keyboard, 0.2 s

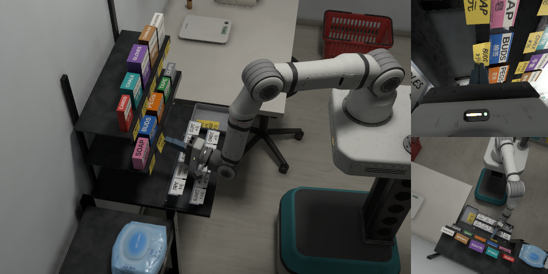R -127 1305 1095, -92 -14 37, 13 -99 -5, 0. Camera 1446, 0 76 65, 100 0 0

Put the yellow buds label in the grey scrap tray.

> d4 s3
